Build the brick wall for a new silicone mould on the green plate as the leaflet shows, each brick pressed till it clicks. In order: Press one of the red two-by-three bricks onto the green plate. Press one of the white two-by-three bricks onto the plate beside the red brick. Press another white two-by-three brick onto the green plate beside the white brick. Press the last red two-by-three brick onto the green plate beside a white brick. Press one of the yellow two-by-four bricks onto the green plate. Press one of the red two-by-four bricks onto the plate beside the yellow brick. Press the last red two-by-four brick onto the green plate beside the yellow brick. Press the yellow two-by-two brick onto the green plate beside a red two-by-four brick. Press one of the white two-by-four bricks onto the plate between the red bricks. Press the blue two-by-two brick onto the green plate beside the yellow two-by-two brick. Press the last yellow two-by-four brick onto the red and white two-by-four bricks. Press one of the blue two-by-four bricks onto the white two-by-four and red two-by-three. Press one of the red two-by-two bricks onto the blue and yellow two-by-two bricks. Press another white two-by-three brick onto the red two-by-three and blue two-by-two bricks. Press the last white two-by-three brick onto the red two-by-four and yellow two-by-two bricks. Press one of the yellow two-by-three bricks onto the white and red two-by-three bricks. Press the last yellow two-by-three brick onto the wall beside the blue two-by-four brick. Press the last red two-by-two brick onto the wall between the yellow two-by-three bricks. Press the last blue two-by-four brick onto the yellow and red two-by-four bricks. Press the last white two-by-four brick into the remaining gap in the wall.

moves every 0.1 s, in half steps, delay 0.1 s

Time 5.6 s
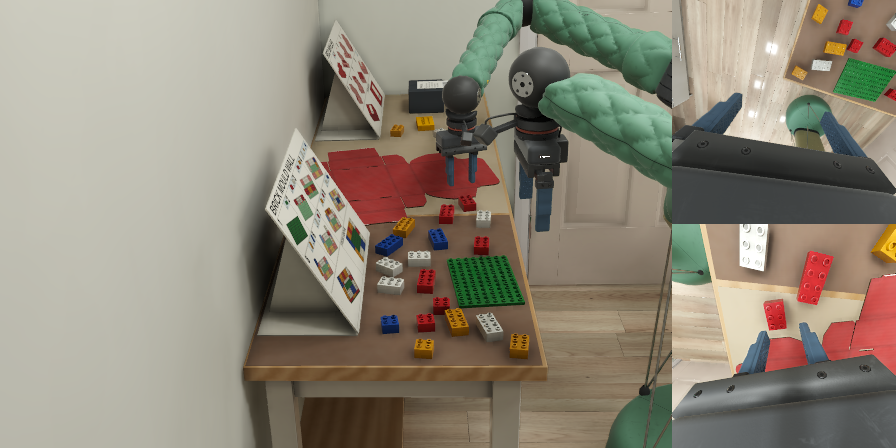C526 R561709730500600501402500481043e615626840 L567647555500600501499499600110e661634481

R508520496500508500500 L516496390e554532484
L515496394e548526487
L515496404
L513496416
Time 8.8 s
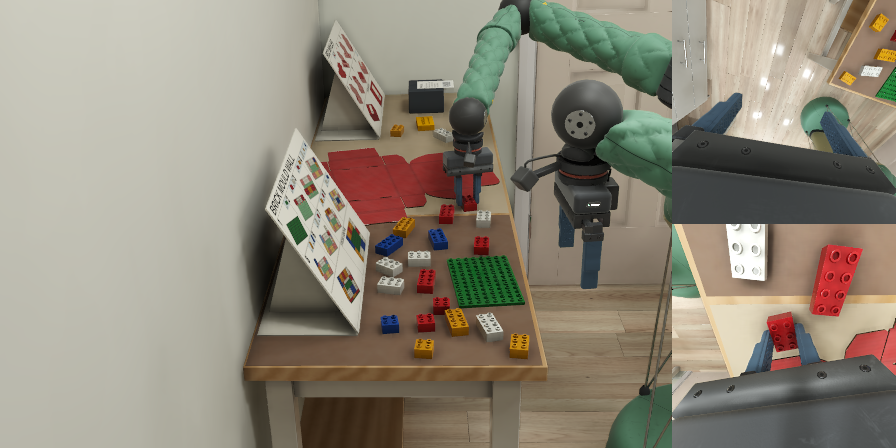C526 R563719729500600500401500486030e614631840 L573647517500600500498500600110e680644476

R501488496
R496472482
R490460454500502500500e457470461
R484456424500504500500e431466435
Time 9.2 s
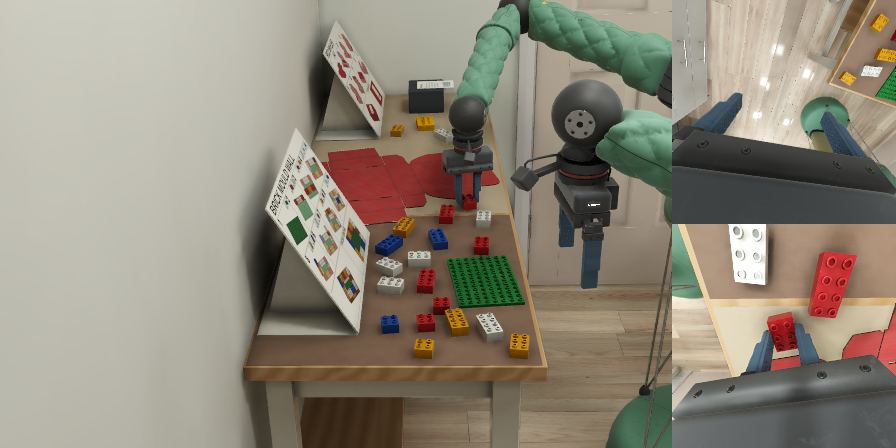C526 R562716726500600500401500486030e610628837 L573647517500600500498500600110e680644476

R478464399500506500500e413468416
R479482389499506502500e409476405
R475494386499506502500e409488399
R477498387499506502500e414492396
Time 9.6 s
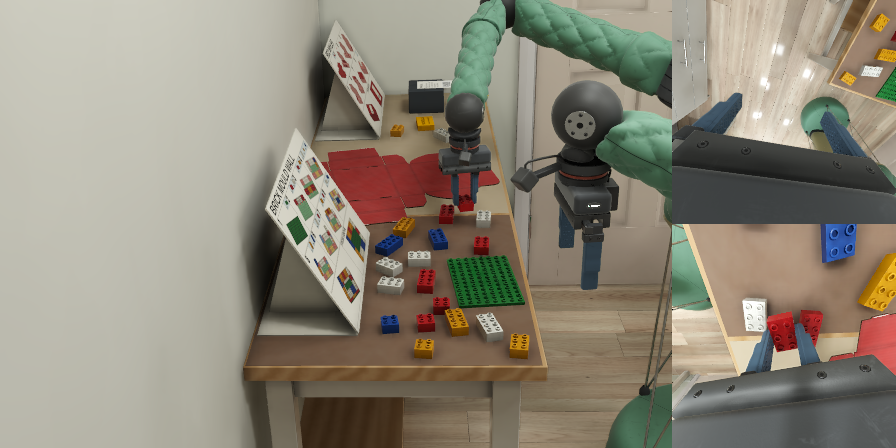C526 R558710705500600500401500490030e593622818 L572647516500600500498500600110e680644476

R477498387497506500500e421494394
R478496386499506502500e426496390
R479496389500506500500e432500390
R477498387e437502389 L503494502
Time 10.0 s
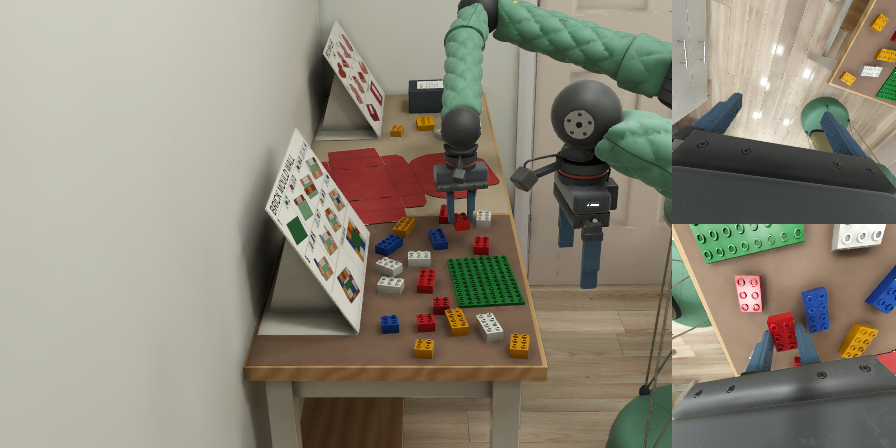C526 R553710680500600500400500494030e578620796 L572647517500600500499500600110e680644476

R478500396497504500500e446506394
R482506414499504502500
R487510439499504502500
R495512465
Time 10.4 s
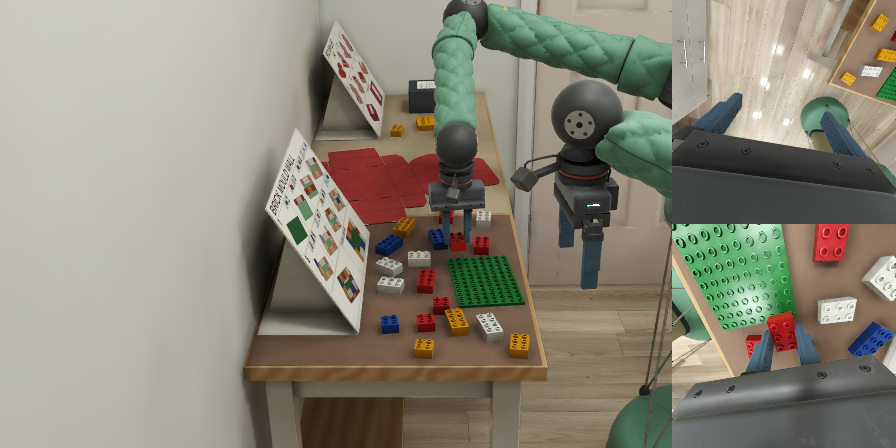C526 R548712659500600500400500497030e569620778 L573647517500600500499500600110e680644476

R498508486
hold
hold
R502496501
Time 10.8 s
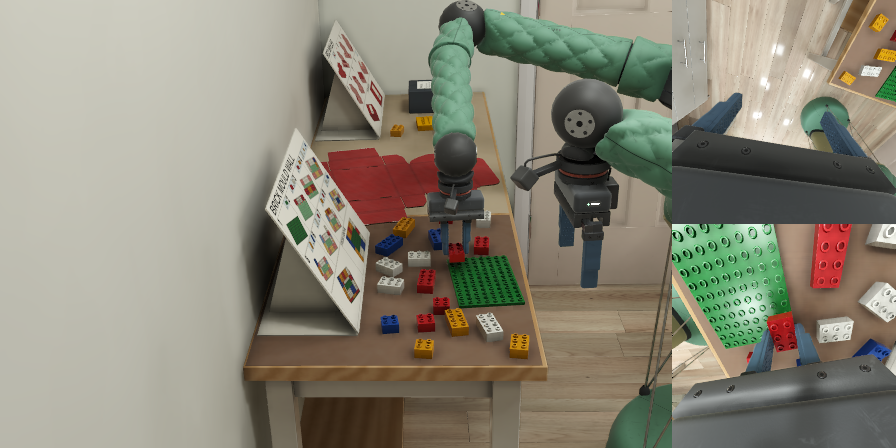C526 R547713656500600499400500498030e568621776 L573647517500600500499500600110e680644476

hold
R502502501
R502510501
R502512501
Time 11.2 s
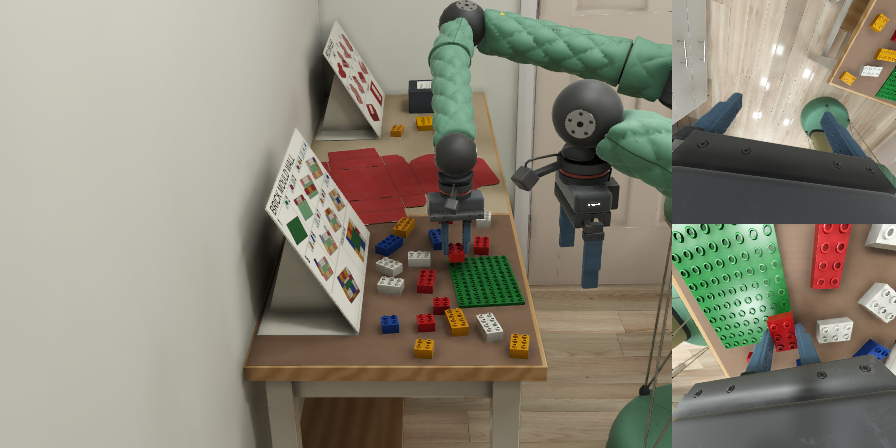C526 R547714656500600499400500498030e568622776 L573647517500600500498500600110e680644476

R502506501
hold
hold
hold
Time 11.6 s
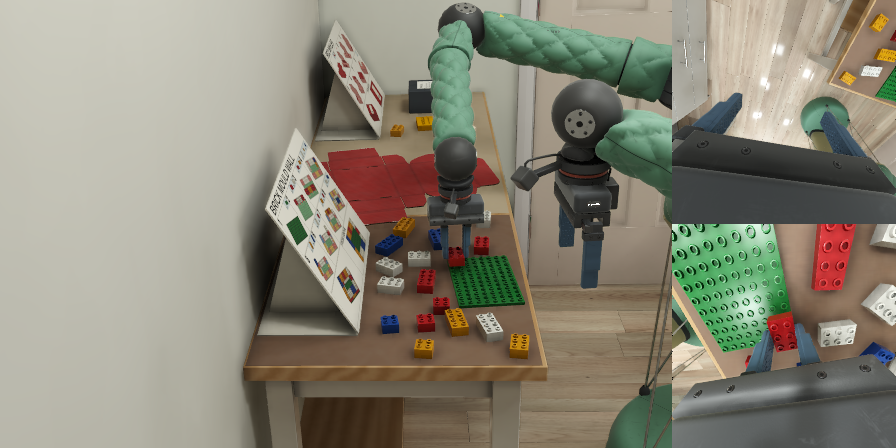C526 R547716656500600499400500498030e568623776 L573647517500600500498500600110e680644476

R503498502
R502500504
R502504504
R502510501
R502518501
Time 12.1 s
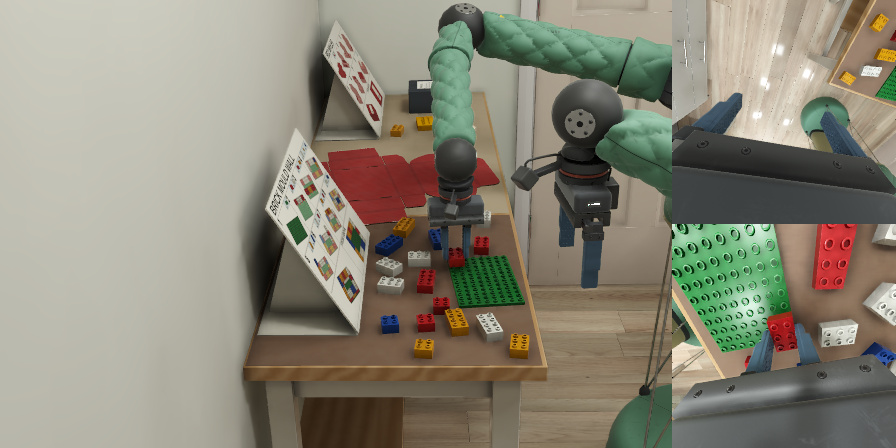C526 R547717656500600499400500498030e567623776 L573647517500600500498500600110e680644476

R502524501
R503526502
hold
R503512502
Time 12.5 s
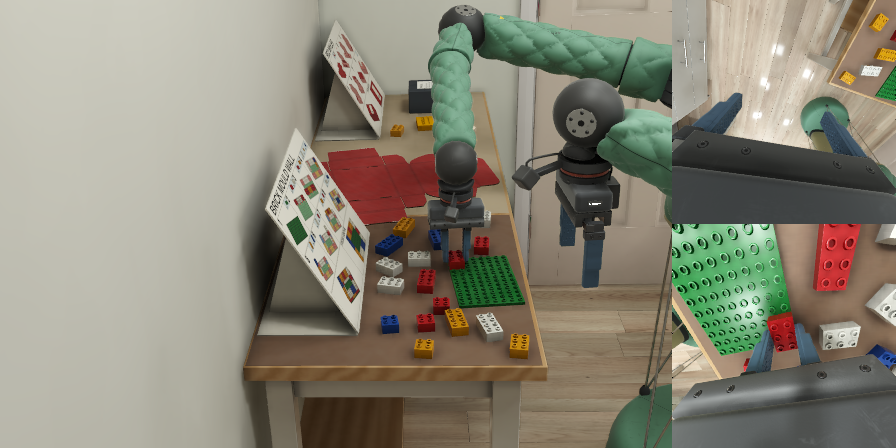C526 R547718656500600499400500498030e567624775 L573647517500600500499500600110e680644476

R503502502
R503500502
hold
hold
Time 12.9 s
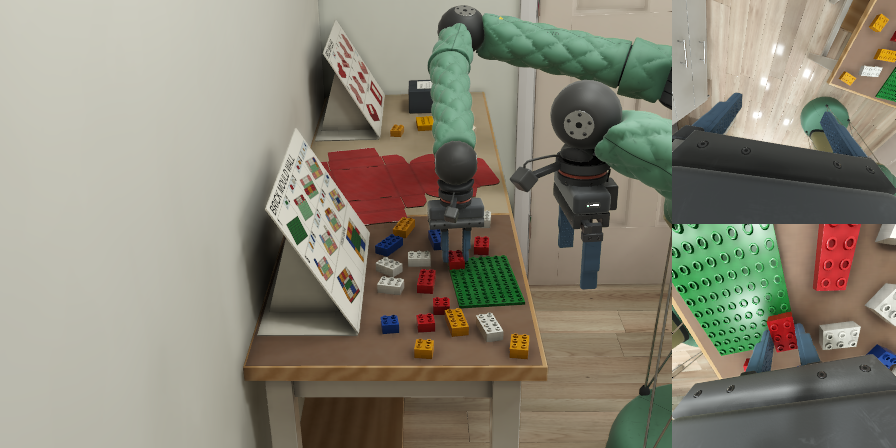C526 R547718656500600499400500498030e567624776 L572647517500600500498500600110e680644476

hold
R502500501500500500513
hold
hold
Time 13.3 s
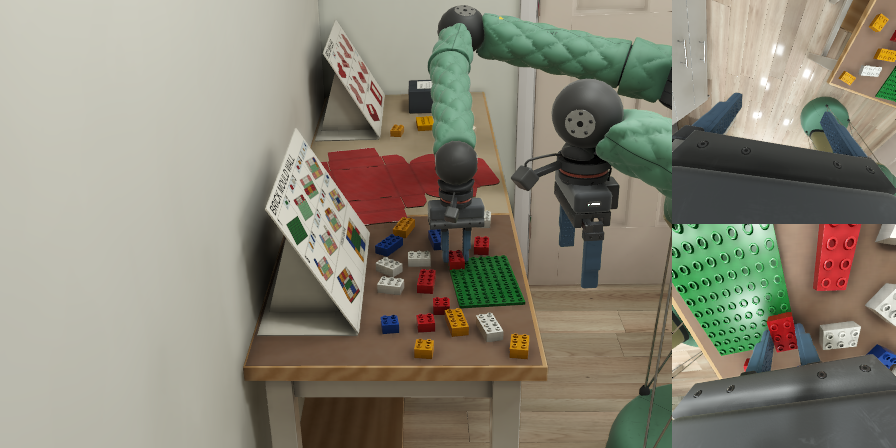C526 R547718656500600499400500498044e567624775 L573647517500600500498500600110e680644476

hold
R503492502
R503472505e501490496
R507456511500502500500e506478502
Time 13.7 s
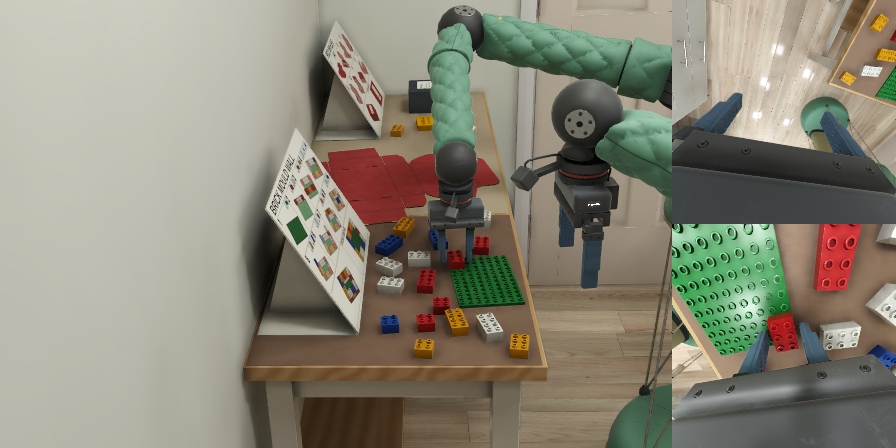C526 R547716656500600500400500498043e568623776 L573647517500600500498500600110e680644476

R517462534500504500500e514482524
R528482561500508500500e521494550
R537494585500512500500e531500573
R543498600500512500500e540502585
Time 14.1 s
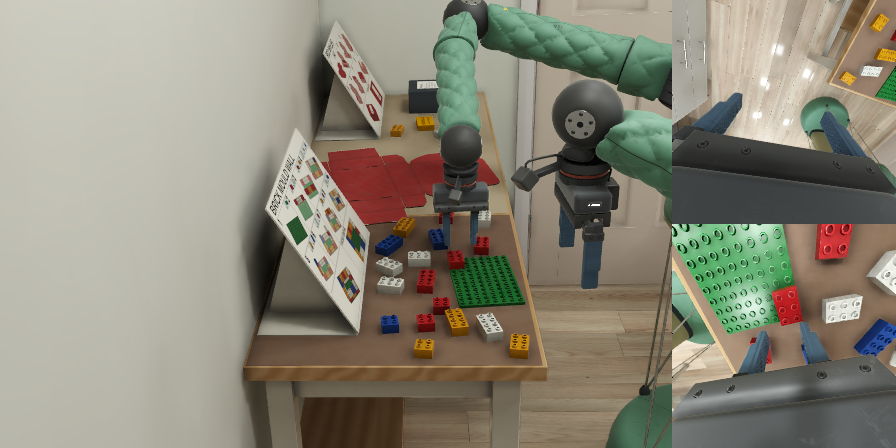C526 R552712667500600500400500503043e573619787 L573647517500600500499500600110e680644476

R547500609500512500500e548504594
R548498604500512500500e552504589
R549498605501514498500e558506592
R547498601501514498500e560512586
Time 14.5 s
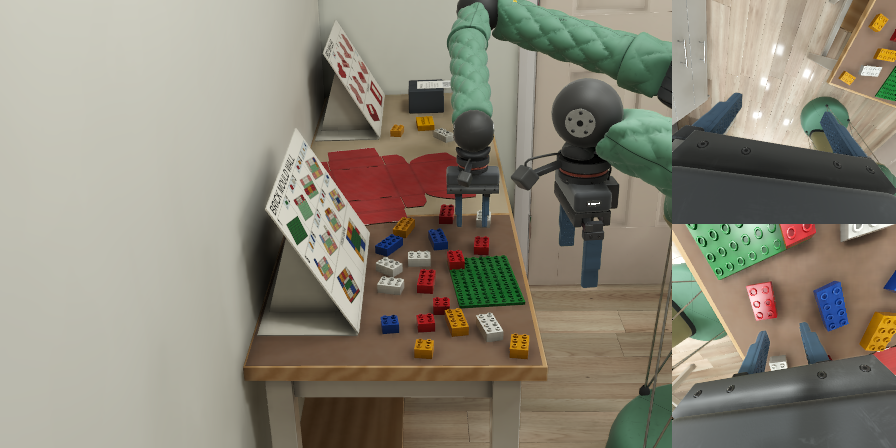C526 R562712689499600500401500513043e586619808 L573647517500600500498500600110e680644476

R540498591501512498500e557510576
R533504575500508500500e548512559
R521516547500506500500
R511526524 L502498501
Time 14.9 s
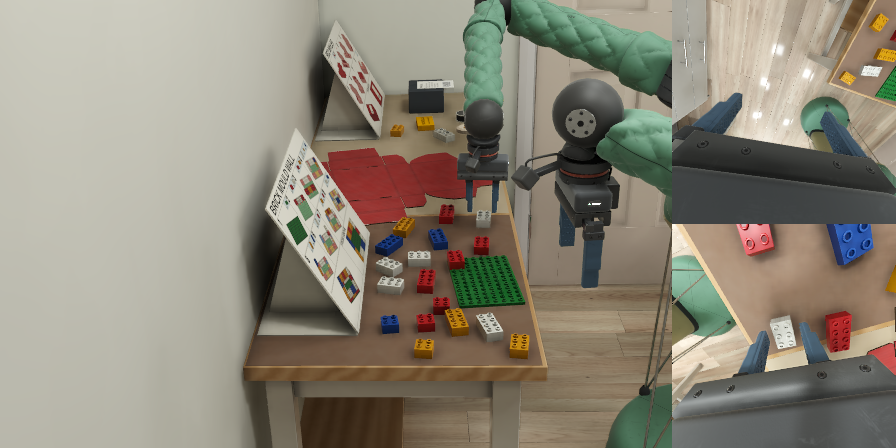C526 R569713705499600499402499519043e597621823 L573646517500600500498500600110e680644476

R505534509
R502530504
R502516501
hold
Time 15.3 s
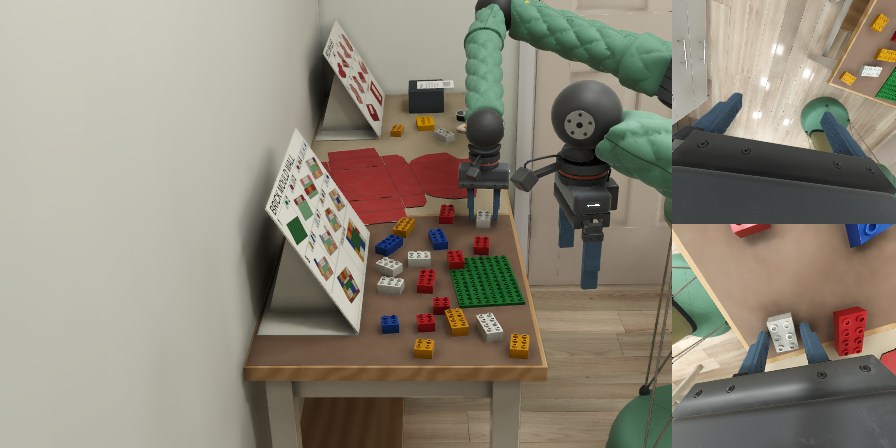C526 R569719706500600500402500520043e596625823 L572647517500600500499500600110e680644476

hold
hold
R502498501500500500460
R502498501500500500460
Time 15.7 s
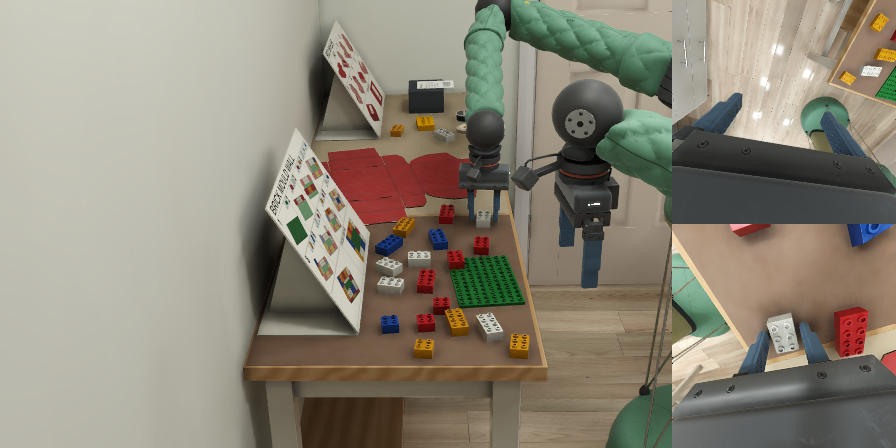C526 R569719706500600500402500520040e596625823 L573647517500600500499500600110e680644476

R502498501500500500460
hold
R500496500
R497482488
R491464470500498500500
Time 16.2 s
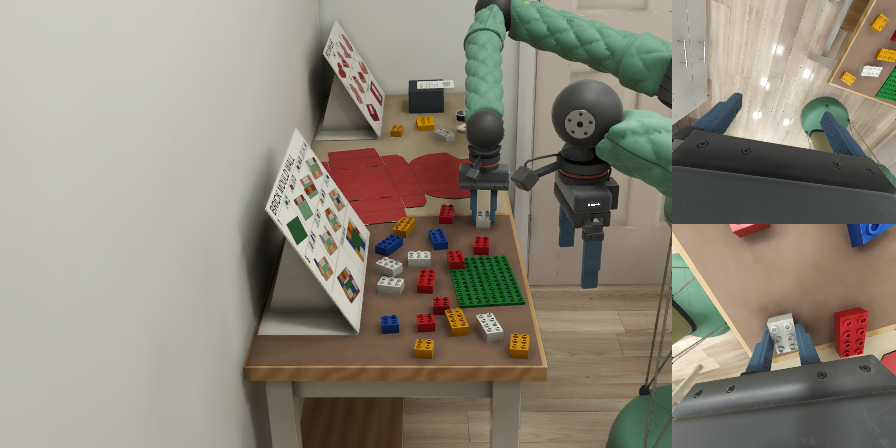C526 R569719706500600500402500520030e595624822 L573647517500600500498500600110e680644476

R479452437500494500500e454470436
R468452405500490500500e435466408
R463470386500488500500e425478389
R462488381499488502500e424494383
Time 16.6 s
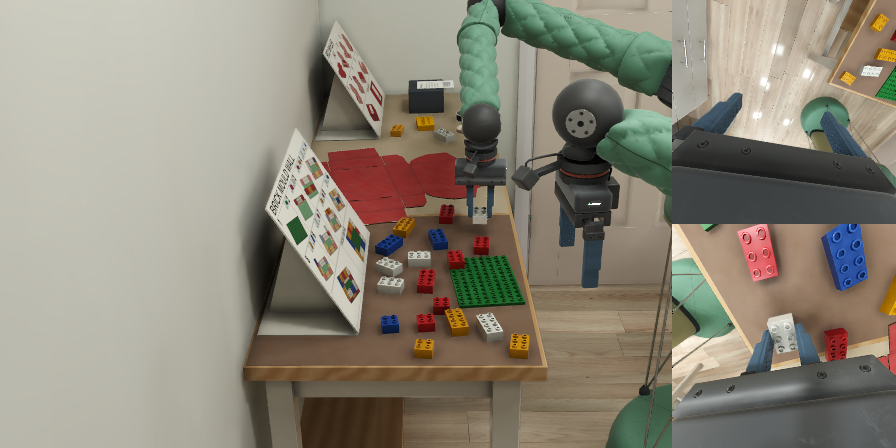C526 R564710690500600500401500515030e584618806 L573647517500600500498500600110e680644476

R461496382499488502500e430504383
R461496385497488500500e437508383
R461496382497488500500e442512380
R463498389499490502500e450516386
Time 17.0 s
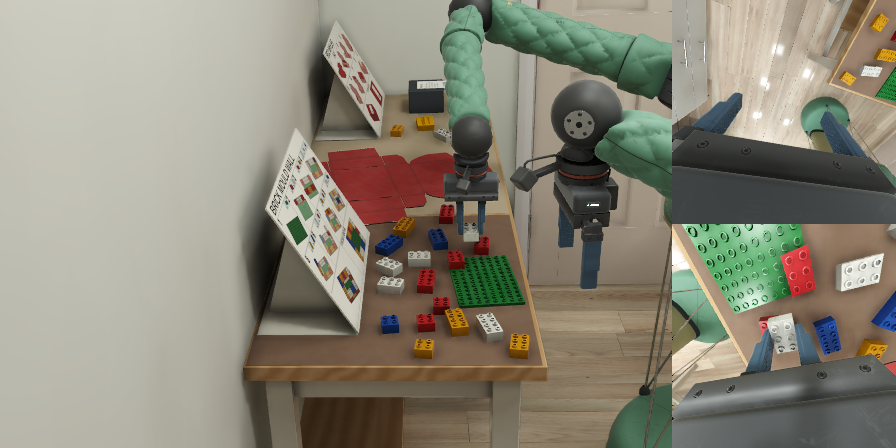C526 R555710665501600500400501506030e571618782 L572647517500600500499500600110e680644476

R467500403499490502500e460516396
R472500419499492502500
R483504451
R493504477499498502500
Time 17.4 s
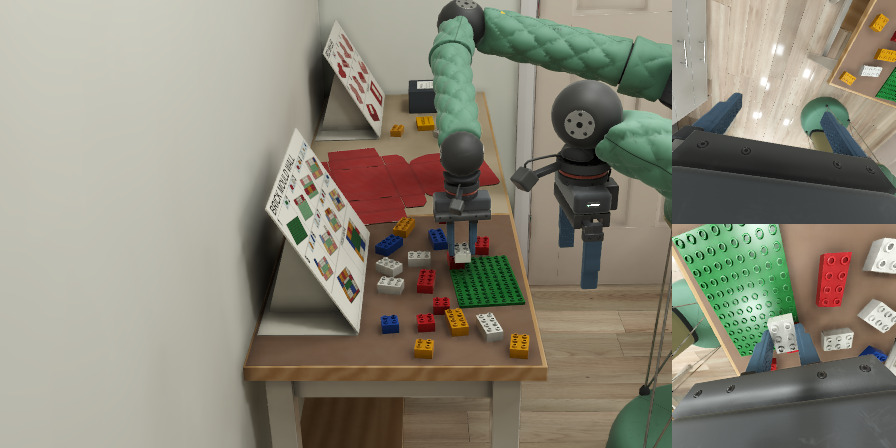C526 R548710645500600500400500499030e565620765 L573647517500600500498500600110e680644476

R498500496
hold
R502498501
hold
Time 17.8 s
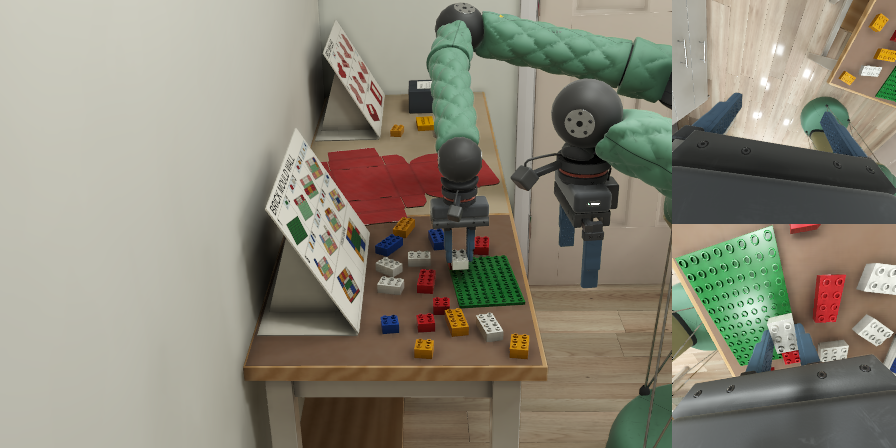C526 R548711643500600500400500499030e565620764 L573647517500600500499500600110e680644476

R502500501
R502508501
R503518502
R502522504500498500500
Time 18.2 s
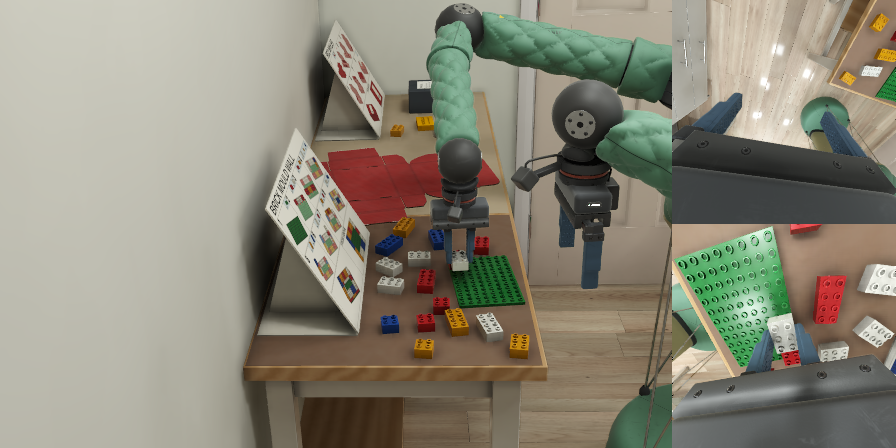C526 R548713643500600500400500499030e564621763 L573647517500600500498500600110e680644476

R501518506
R502514504
R503512502
R502518501
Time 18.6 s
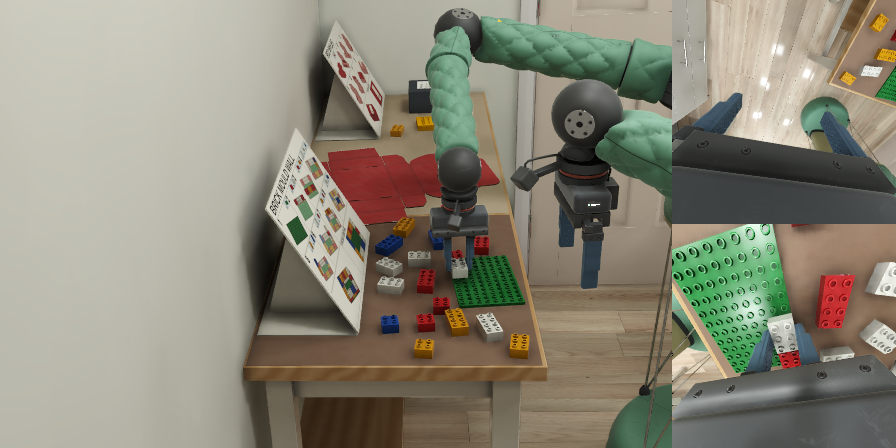C526 R548717643500600500400500498030e564624763 L573647517500600500498500600110e680644476

R502524501
R502526501
hold
R502512501
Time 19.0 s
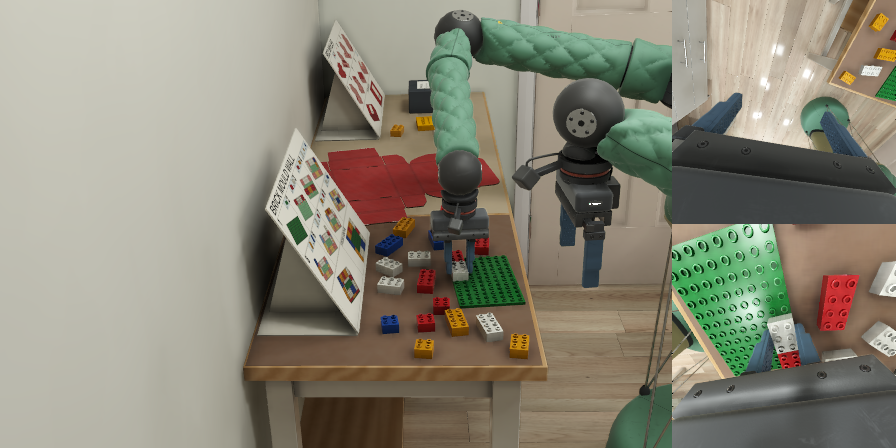C526 R548718643500600500400500498030e564624763 L573647517500600500499500600110e680644476

R502504501
R502502501
hold
hold
